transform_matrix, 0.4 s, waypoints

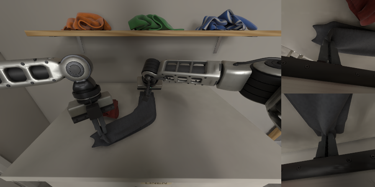R 604 -42 838, 62 -1 -79, 1 100 -1, 4. L 348 129 836, -13 -12 -98, 50 -87 4, 4. Base. Head 0 32. Camera 130 0 1119, 85 0 -53, 0 -100 0
right matrix: -0.788 0.008 0.616 0.604 0.003 1.000 -0.010 -0.042 -0.616 -0.006 -0.788 0.838; gripper: 0.004
left matrix: 0.858 0.498 -0.127 0.348 0.485 -0.866 -0.118 0.129 -0.169 0.039 -0.985 0.836; gripper: 0.004
base: 0.000 0.000 0.000
head: -0.001 0.560

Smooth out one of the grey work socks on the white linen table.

right matrix: -0.788 0.008 0.616 0.608 0.003 1.000 -0.009 -0.036 -0.616 -0.005 -0.788 0.822
left matrix: 0.861 0.490 -0.136 0.352 0.479 -0.871 -0.108 0.134 -0.172 0.028 -0.985 0.821
base: 0.000 0.000 -0.001
